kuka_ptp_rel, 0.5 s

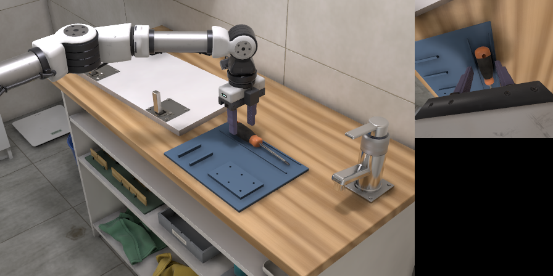R joints -30 91 96 48 85 86 53, 924 71 48, 0 0 -100, 95 32 0, 50. Torso joints 609. Camera 481 -944 778, 27 78 -57, 94 -35 -4

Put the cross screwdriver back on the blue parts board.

PTP_REL {A1 0.33, A2 4.67, A3 -2.03, A4 -0.99, A5 -2.08, A6 4.78, A7 0.55}
